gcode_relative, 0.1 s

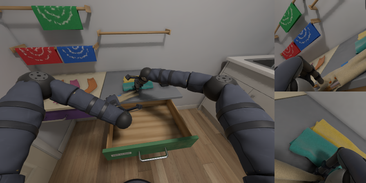R 683 4 820, -2 9 -100, 97 23 0, 0, tips 14 36 125, 24 50 126, 7 49 126, -10 42 61, -22 40 55. L 541 151 830, 53 31 -79, -66 -44 -61, 8, tips 15 -30 124, 15 -63 125, 6 -43 74, -10 -41 66, -21 -39 60. Base. Head 0 39. Camera 136 0 1256, 78 0 -63, 0 -100 0

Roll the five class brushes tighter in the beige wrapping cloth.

T2 G91 G1 X0.5 Y0.7 Z-0.9 A0.0 B0.0 C0.0 S8.3
